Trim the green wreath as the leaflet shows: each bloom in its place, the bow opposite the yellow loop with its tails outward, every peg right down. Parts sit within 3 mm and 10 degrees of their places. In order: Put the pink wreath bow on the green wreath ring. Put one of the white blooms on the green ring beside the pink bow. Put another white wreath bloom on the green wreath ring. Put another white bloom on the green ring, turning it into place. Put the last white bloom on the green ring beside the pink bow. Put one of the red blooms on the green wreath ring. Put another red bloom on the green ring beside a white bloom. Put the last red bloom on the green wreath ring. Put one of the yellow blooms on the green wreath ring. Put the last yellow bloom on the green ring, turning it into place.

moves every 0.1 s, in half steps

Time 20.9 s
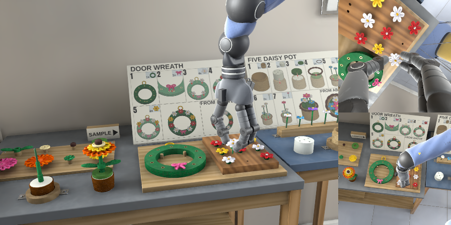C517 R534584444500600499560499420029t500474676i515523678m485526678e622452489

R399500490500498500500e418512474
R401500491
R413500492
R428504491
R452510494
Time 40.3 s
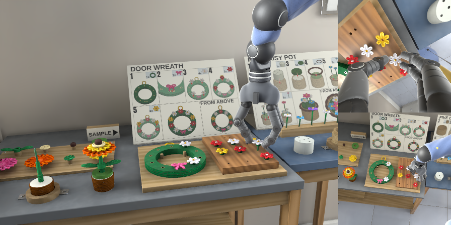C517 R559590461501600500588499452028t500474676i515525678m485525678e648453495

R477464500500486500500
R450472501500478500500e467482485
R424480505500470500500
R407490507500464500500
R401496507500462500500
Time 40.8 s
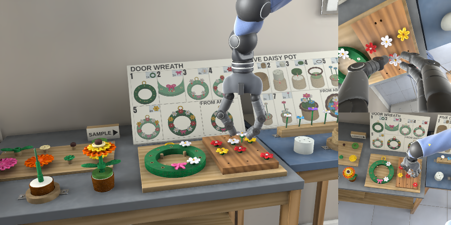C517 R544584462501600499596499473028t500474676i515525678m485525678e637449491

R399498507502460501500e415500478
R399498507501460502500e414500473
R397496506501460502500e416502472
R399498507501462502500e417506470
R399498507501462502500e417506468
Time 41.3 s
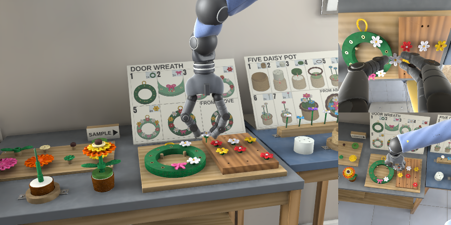C517 R517584464501600500600499509028t500474676i515525678m485525678e614448483

R399498507499460502500e416508464
R397498506501460502500
R399500507501462502500
R412500506502466501500
R424504505502470501500
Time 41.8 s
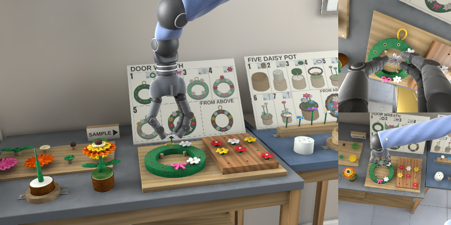C517 R491584467501600500590499543028t500474676i515525678m485525678e592450472

R450510501501478502500
R473516501501488502500
R491512502
R499506498
hold
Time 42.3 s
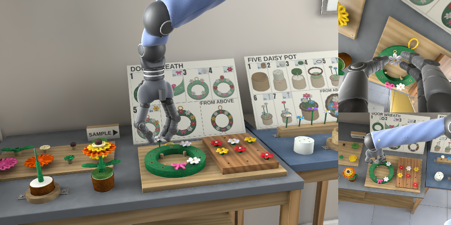C517 R484588467501600500585499552028t500474676i515525678m485525678e585453468

hold
hold
R498498499
R497500503
R497502505500502500500
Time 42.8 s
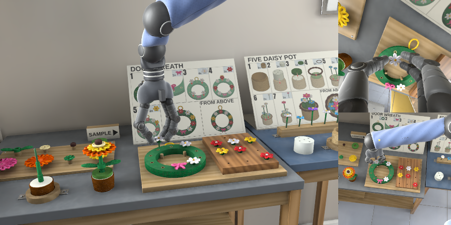C517 R484588468500600500586500552028t500474676i515525678m485525678e585453469

R497504505
R495504505500504500500
R495504505
R495504503500502500500
R498506499
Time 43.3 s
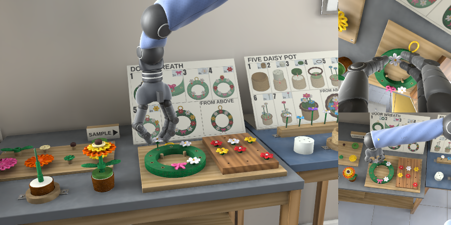C517 R482590469500600500587500550028t500474676i515525678m485525678e584455469

R501506498
R501506498
R501504498
R501504498i500489496
R501506498
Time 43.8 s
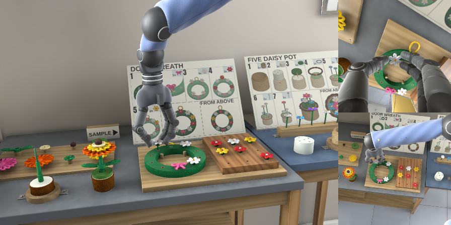C517 R482592469500600500587500550028t500474676i515524678m485524678e584456469

R501508498
R501510498
R501508498
R501508498
R501510498
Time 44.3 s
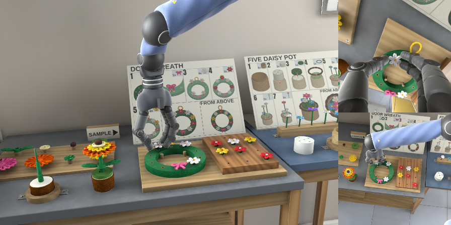C517 R482594469500600500587500550028t500474676i515524678m485524678e583458470

R501510498
hold
R501498498
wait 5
Rt500510497i500492497m500491497
R499498498t500504499i500497499m500496499
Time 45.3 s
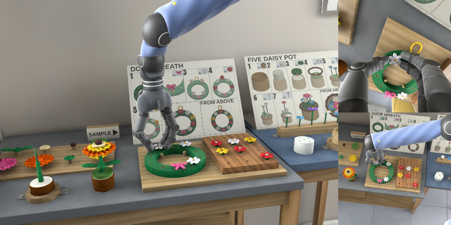C517 R483595469500600500587500550028t500474676i515524677m485524678e583459470

Rt500499500i500501500m500501500
Rt500498500i500502500m500502500
Rt500497500i500503500m500503500
hold
Ri500502500m500502500
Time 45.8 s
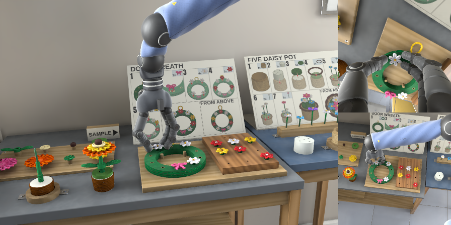C517 R482595469500600500587500550035t500470676i515528678m485528678e583459470

Rt500499500
R501496498t500499500
R501484498m500501500
R504470499500498500500m500502500
R527462501500490500500
R553464502500480500500i500501500m500501500
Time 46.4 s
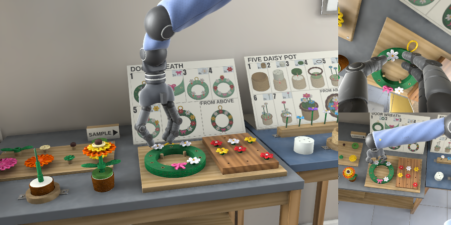C517 R486590469500600500584500554037t500469676i515529678m485530678e586455470

R578474504500472500500
R597488507500468500500
R606496505500468500500
R606498505500466500500
R604496504499466498500e575466515
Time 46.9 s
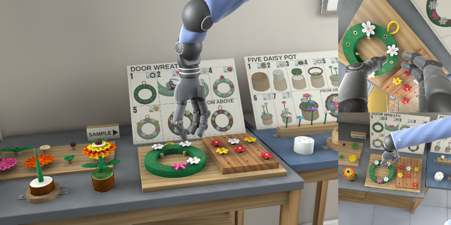C517 R512588471499600501565500576038t500469676i515529678m485530678e606444476

R606498505499466498500
R602498504499466498500
R602498504501466498500
R590498503501470498500
R576502503501476498500e568512532
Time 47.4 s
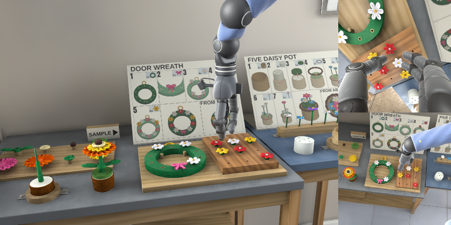C517 R538588473499600501540499592038t500469676i515529678m485530678e627436479

R549508501499484498500e547528535
R527516501499490498500
R507510498
R501504496
hold
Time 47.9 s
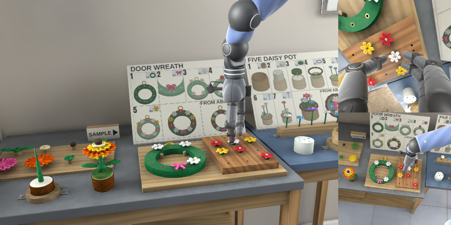C517 R543590473500600501534499594038t500469676i515529678m485530678e633440484

hold
hold
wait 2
R497502497
R495506497
R497508497
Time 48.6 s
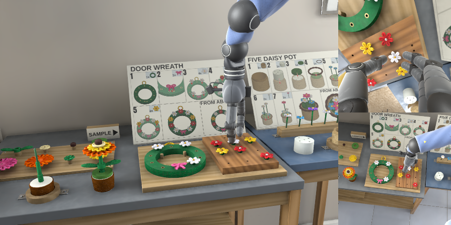C517 R543591473500600500534499594038t500469676i515529678m485530678e632441484

R499508498
R499508498
R499510498
R499508498
R499506498
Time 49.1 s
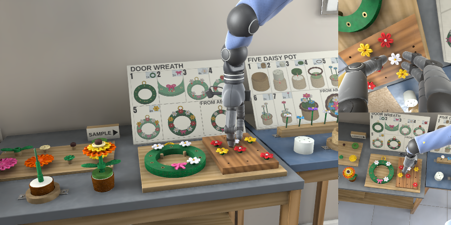C517 R543594473500600500534499594038t500469676i515529678m485530678e631443485

R499506498
R501506498
hold
R499498498
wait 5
R501498496t500504500i500497500m500496500
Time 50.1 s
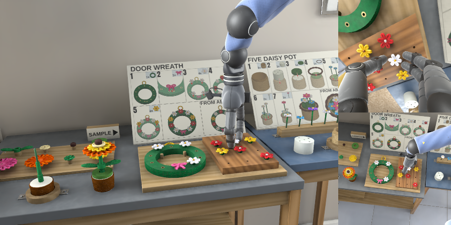C517 R542595473500600500534500594038t500469676i515529678m485530678e631443485

Ri500496500m500495500
Rt500505500i500496500m500495500
Rt500499500i500496500m500499500
Rt500499500i500496500
Rt500503499i500499500m500497499
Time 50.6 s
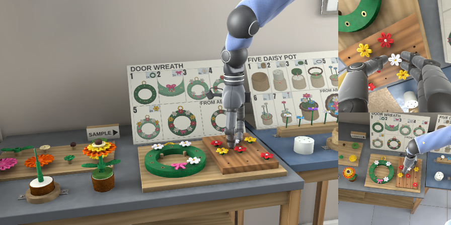C517 R543595473500600500534500594033t500471677i515525678m485527678e631443485

Rt500509498i500497499m500493498
Rt500514496i500494498m500490497
R499496498i500492497
R499490498t500512496m500489497
R499480498t500512496i500491497
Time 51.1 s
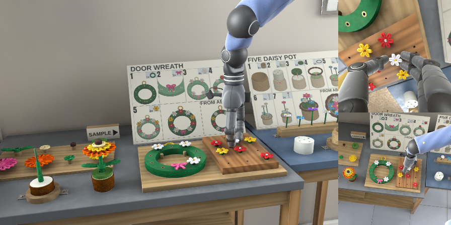C517 R543595473500600500534500594029t500474676i515524678m485526678e631443485

R501470498
R499464498t500513496m500489497
R489462493
R477464486
R456472470m500488497
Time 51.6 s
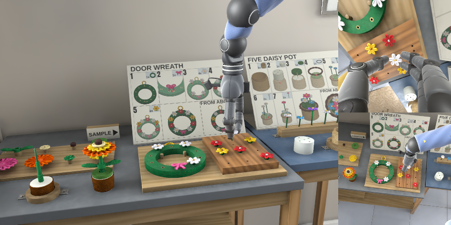C517 R541586472500600501534500594029t500474676i515524677m485526678e632438482

R437484457
R421492446e424502476
R414496442
R412496440
R412498440
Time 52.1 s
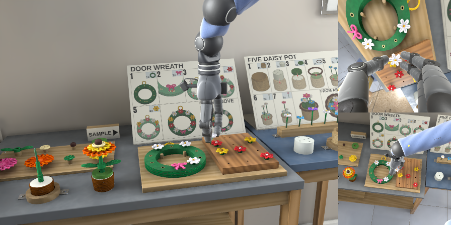C517 R521584459501600501534499594029t500474676i515524677m485526678e613439476

R412498442
R412498442e419514462
R414498442
R418498443
R428502450
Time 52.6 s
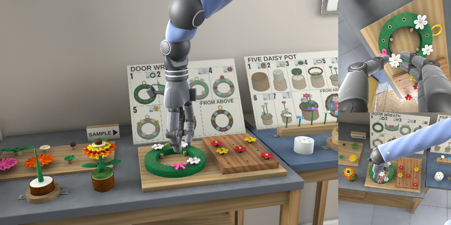C517 R498584444501600501534499594029t500474676i515524677m485526678e592442465

R442506460
R463512474
R481516485
R493512494
hold
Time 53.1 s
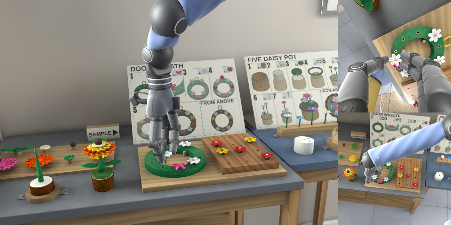C517 R489588438501600500534499594029t500474676i515524677m485526678e583446462

hold
R502498499502500501500
hold
hold
hold
R498500499
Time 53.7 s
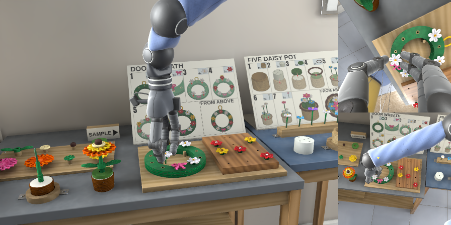C517 R489588438500600501534499594029t500474676i515524677m485526678e583446461

R496502501
R494502500500498500500
R494502500500496500500
R495504503
R495504503500498500500
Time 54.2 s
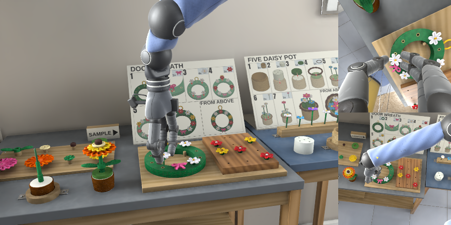C517 R488589439500600501533499595029t500474676i515524677m485526678e582447461

R496504501500498500500
R496506499
R499506498
R501506498
R502504499
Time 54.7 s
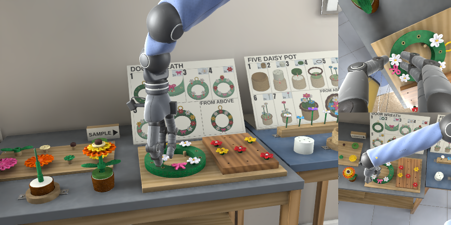C517 R487591439501600501532499595029t500474676i515524677m485526678e581449461

R501504498
R500504500
R500508500
R501510498
R501510498
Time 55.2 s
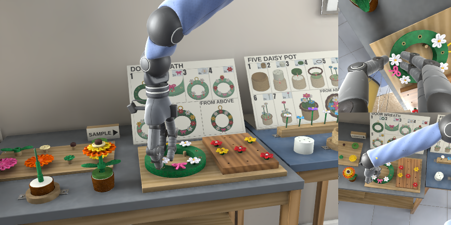C517 R487593439501600501532499595029t500474676i515524677m485526678e580450462

R501510498
R501510498
R501508498
hold
hold
Rt500509498i500494499m500492498
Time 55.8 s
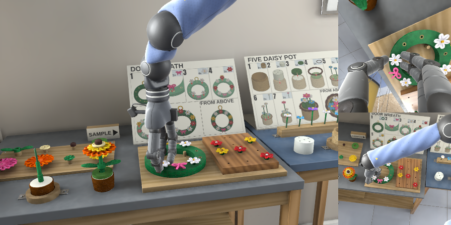C517 R487595439500600501532499595029t500473677i515525678m485526678e580452462

Rt500502500i500499500m500498500
Rt500499500i500501500m500501500
Rt500498500i500502500m500502500
Rt500497500i500503500m500503500
hold
R501500498
Ri500503500
R501494498
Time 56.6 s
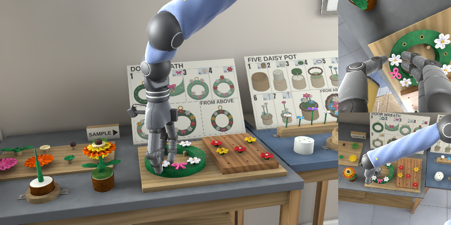C517 R487596439500600501532499595036t500470677i515527677m485529679e580452462

R502480499i500503500
R510466503
R531460508500498500500i500500501
R558466517500496500500i500500501
R581480523500496500500e568472532
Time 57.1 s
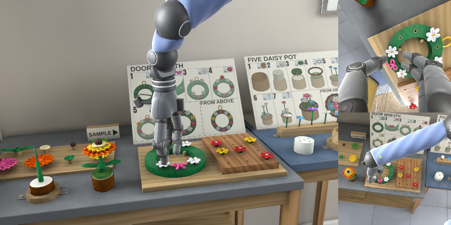C517 R493589441500600501530499595037t500470677i515529678m485529679e587446464

R595492531500496500500m500500499e577476539
R601496533500496500500e581480540
R603498531498496499500e583482538
R602498531499496498500e584486536
R602498531501496498500t500499500e582488534
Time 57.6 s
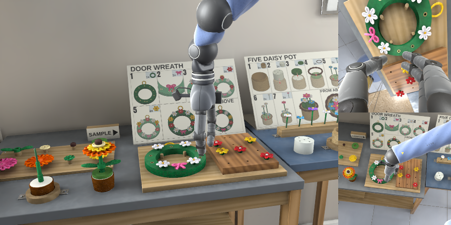C517 R519588450499600501527499596037t500470677i515529678m485529678e609440474

R600498530501496498500e583488530
R594498529e580490527
R581502523499496498500e571494523
R565504519e553498518
R539510510e529504514
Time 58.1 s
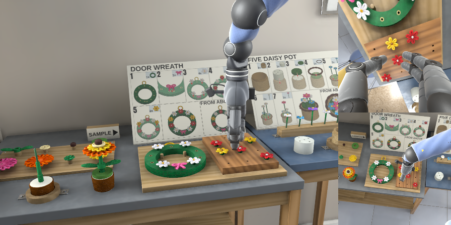C517 R542589457499600500524500597038t500469677i515529678m485529678e629437480

R519512505
R506510502
hold
hold
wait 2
R499500498
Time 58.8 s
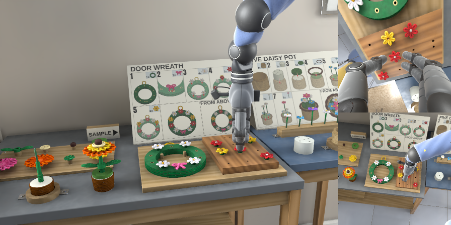C517 R545591458500600501524499597038t500469677i515529678m485529678e630438481

R499502496
R497506495
R499508498
R499510498502500501500
R499510498
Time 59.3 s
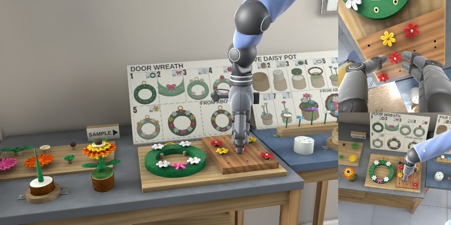C517 R545593458500600501524499597038t500469677i515529678m485529678e629439482

R499510496
R501508498
R501506498
R499504498
R499504498
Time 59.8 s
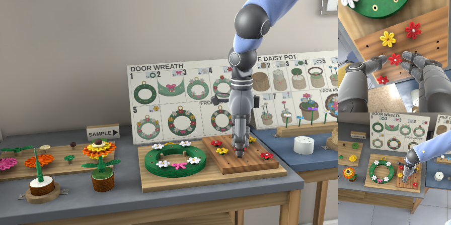C517 R545595458500600501524499597038t500469677i515529678m485529678e628441483

R499498498
hold
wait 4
Rt500504500i500496500m500497500
Rt500505500i500495500m500496500
Rt500505500i500495500m500496500
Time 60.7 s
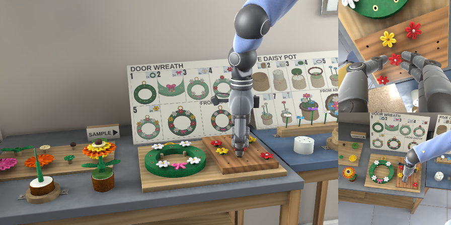C517 R545595458500600501524499597033t500472677i515527678m485527678e628441483

Rt500505500i500495500m500496500
Rt500502499i500498499m500499500
R501498498t500507497i500495498m500496498
Rt500512495i500491497m500492497
Rt500514495i500490497m500490497
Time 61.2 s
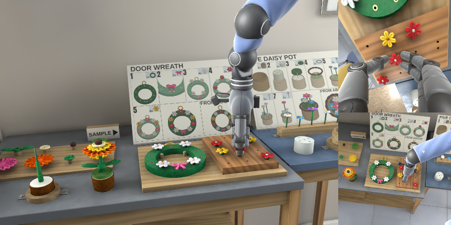C517 R545595458500600501524499597029t500474676i515524678m485526677e628441483

R499496498i500490497
R499490498
R499482498
R499472498
R499466498
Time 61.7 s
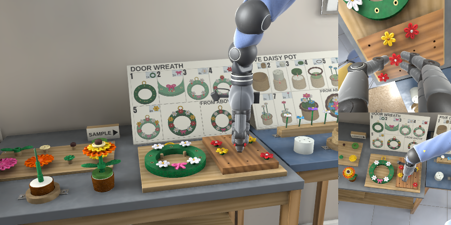C517 R545591458500600501524499597028t500474676i515524678m485526677e629439482

R492464500
R478464505
R455472513
R433482520
R415492525e439512488
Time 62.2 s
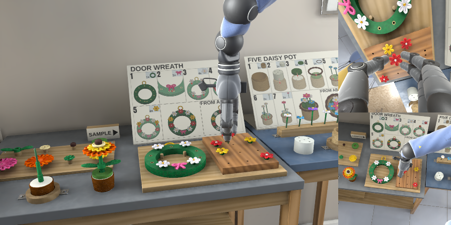C517 R534584462500600501524499597028t500474676i515524678m485526677e626436479

R406496529e429516486
R404496529500498500500e429520486
R404498529e429524486
R406498529
R408498528
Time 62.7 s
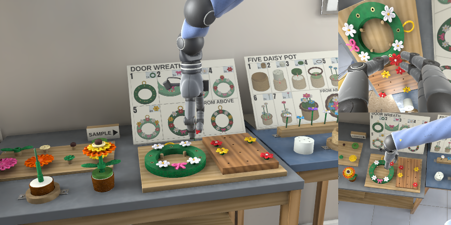C517 R509584470501600500523500597028t500474676i515524678m485526677e607441474

R419500524
R433506518
R458512512
R478516505
R494512500
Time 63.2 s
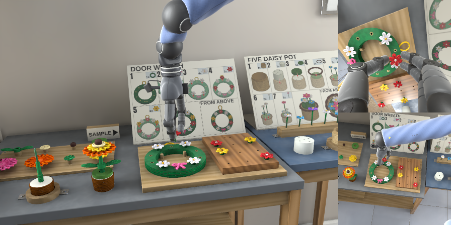C517 R496587474501600500523500597028t500474676i515524678m485526677e595447471

hold
R501500498
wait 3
R499498498
R494500498500498500500
R490502499
